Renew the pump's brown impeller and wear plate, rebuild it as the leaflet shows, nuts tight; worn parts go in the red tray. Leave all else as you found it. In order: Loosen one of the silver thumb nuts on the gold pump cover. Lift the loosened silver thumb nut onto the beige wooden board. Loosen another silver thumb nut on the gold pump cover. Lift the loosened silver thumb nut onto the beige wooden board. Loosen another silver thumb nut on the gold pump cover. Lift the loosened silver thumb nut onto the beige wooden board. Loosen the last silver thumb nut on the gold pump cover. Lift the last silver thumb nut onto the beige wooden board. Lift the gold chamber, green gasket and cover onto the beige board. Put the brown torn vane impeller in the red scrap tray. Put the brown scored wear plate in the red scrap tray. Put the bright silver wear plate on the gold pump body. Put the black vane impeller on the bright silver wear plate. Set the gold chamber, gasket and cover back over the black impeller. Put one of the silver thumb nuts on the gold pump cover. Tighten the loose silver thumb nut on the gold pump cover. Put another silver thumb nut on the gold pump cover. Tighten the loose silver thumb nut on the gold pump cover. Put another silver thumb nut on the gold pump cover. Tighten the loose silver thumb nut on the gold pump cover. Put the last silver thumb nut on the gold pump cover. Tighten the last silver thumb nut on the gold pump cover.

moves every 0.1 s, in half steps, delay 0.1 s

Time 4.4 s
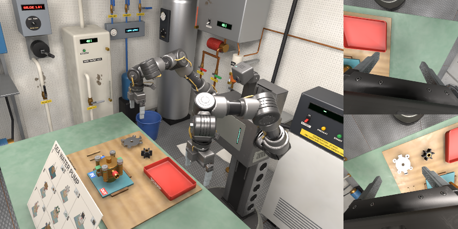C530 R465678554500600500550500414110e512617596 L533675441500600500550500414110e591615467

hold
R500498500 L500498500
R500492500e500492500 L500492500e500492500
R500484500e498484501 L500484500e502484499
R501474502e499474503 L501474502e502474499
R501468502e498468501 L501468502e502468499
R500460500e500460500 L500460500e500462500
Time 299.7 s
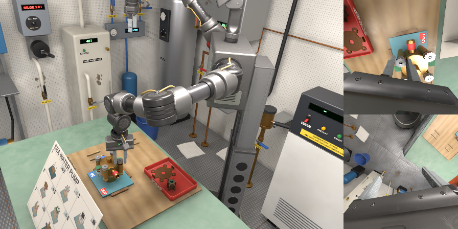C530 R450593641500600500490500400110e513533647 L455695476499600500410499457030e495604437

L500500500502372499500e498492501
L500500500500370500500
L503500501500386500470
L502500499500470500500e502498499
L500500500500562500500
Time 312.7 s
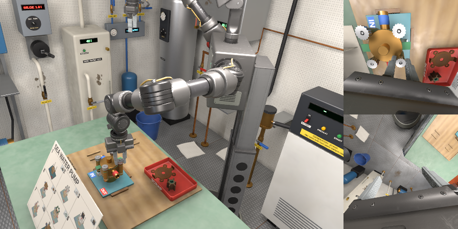C530 R450593641500600500490500400110e513533647 L455696476501600500599499513025e493595440

L501500502500628500500
L501500502500620500500
L501500502500580500500
L501500502500534500500
hold
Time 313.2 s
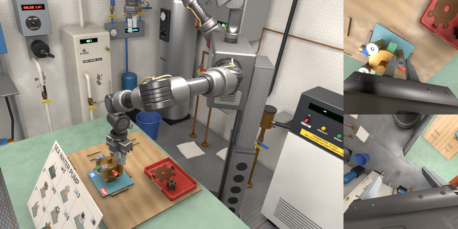C530 R450593641500600500490500400110e513533647 L455696476501600500578499438025e492594441

hold
L501500502500450500510
L501500502500400500505e505508492
L501500502500370500500
L500498500500368500500
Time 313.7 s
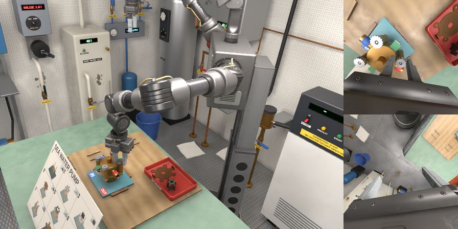C530 R450593641500600500490500400110e513533647 L455696476501600500599499487030e492595440

L500500500500368500500e506512491
L499500498500370500500
L500500500500370500500
L500500500500372500500
L502500499498370501500e502510499
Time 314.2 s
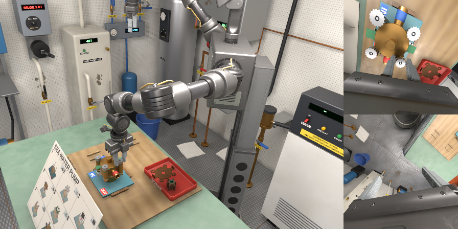C530 R450593641500600500490500400110e513533646 L455696476500600501554499584030e494599438

L502500499500370500500
L501498502500372500500
L500500500500370500500
L500500500500372500500
L500500500500370500500e503508498
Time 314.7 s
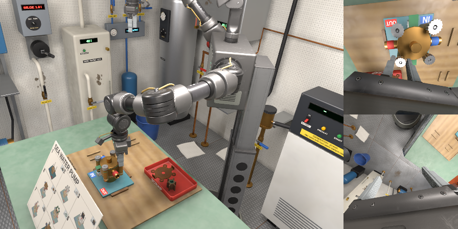C530 R450593641500600500490500400110e513533647 L455696476500600501448499585030e495602437

L500500500500372500500
L500500500500370500500
L500500500500368500500
L500500500500370500500e500504500
L500500500500372500500e495488503
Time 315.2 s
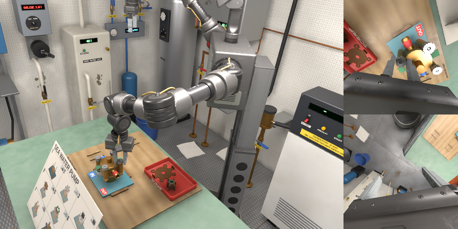C530 R450593641500600500490500400110e513533647 L455696476499600500401499489030e495605437

L501500502502372499500
L501498502502370499500
L500498500500370500500e500500500
L501500497500372500500e497490502
Re502498499 L500500500500388500470
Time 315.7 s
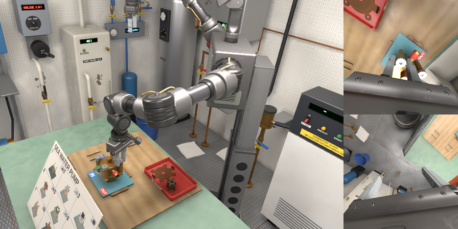C530 R450593641500600500490500400110e513533647 L455696476499600500466500406030e495604437

L501500502500470500500
L501500502500562500500
L501500502500618500500e499488503
L501500502500630500500
L501500502500630500500e497486507
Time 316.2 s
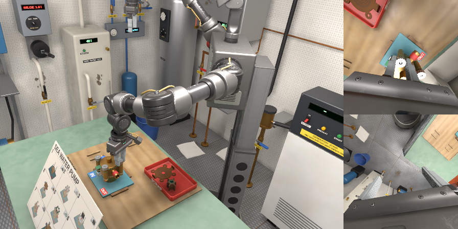C530 R450593641500600500490500400110e513533647 L455696476499600500431500427025e495602437

L501500502500630500500
L501500502500630500500
L501500502500630500500e496482505
L501500502500630500500
L501500502500630500500
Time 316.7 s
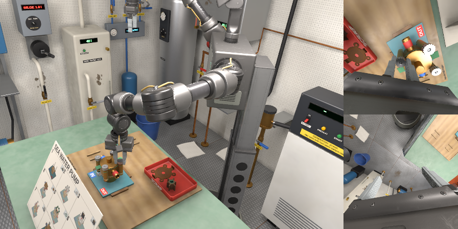C530 R450593641500600500490500400110e513533647 L455696476500600501405500531025e494599438

L501500502500630500500
L501500502500630500500e496486505
L501500502500630500500
L501500502500630500500
L501500502500630500500
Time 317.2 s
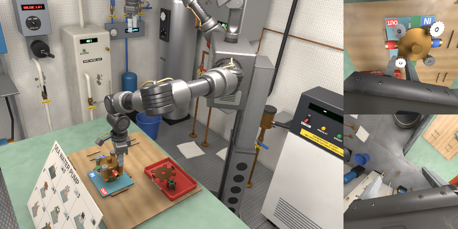C530 R450593641500600500490500400110e513533647 L455696476500600501487500599025e493596440

L501500502500628500500e498500501
L501500502500630500500
L501500502500630500500e500506500
L501500502500630500500
L501500502500630500500
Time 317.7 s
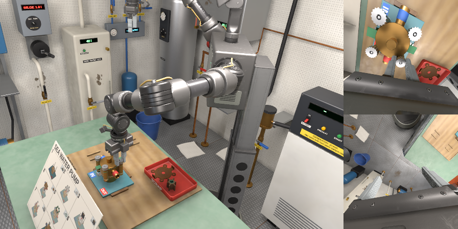C530 R450593641500600500490500400110e513533646 L455696476501600500583499556025e493596440

L501500502500630500500e501500497
L501500502500630500500
L501500502500630500500
L500500500500622500500
L502500499500580500500
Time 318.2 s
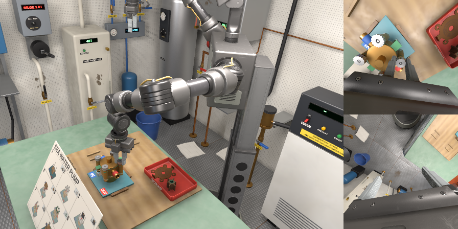C530 R450593641500600500490500400110e513532647 L455696476500600499587500451025e492595440

L500500500500468500500
hold
hold
hold
hold
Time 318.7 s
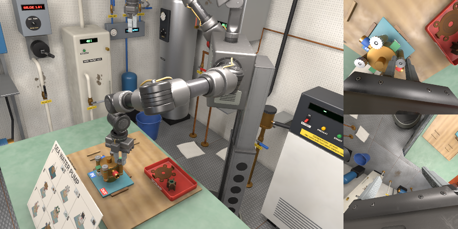C530 R450593641500600500490500400110e513532647 L455696476500600499593500463024e492596440

L500500500500498500510
L500498500
L500486500
L500468500501500502540
L500438500501500502540
L501412502500500500532e515450493
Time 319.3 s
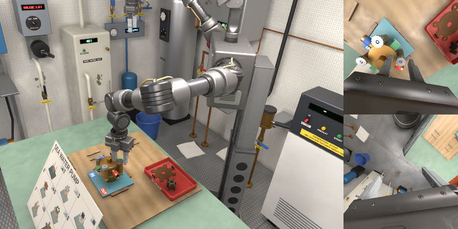C530 R450593641500600500490500400110e513532647 L455692476500600500593500463056e494593439

L495392503e515438498
L501400502e517442497
L500424500
L500450500
L500478500
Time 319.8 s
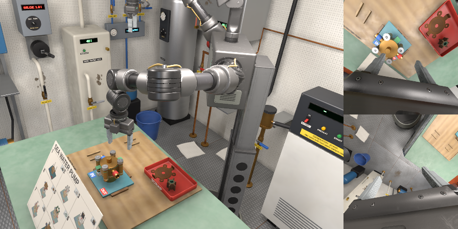C530 R450593641500600500490500400110e513532647 L455670476500600500593500463081e498581438

hold
hold
L500500500
hold
hold
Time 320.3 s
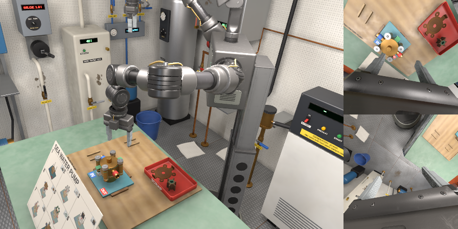C530 R450593641500600500490500400110e513532647 L455668476500600500593500463081e498580438

hold
hold
hold
hold
hold
